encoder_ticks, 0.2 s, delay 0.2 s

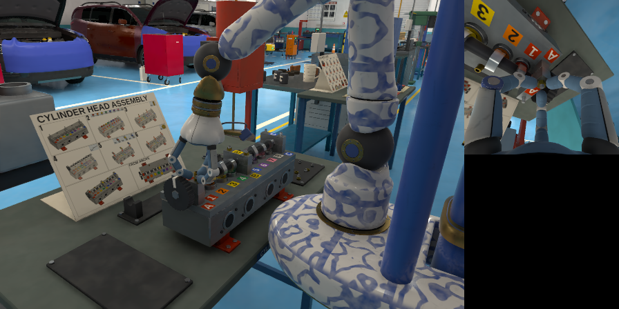R joints 12 2 45 128 1 43 -68, 353 196 182, 10 10 -99, -19 98 8, 18, tips 0 -17 133, 14 9 132, -15 8 132. Torso joints 511. Base. Camera -86 712 507, 52 -77 -37, -82 -57 2
2179,2067,2556,3505,2058,2535,1273,18,0,-17,133,14,9,132,-15,8,132,511,0,0,2048

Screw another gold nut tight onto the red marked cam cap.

2320,2068,2699,3508,2049,2532,683,18,0,-16,133,15,9,132,-15,8,132,511,0,0,2048
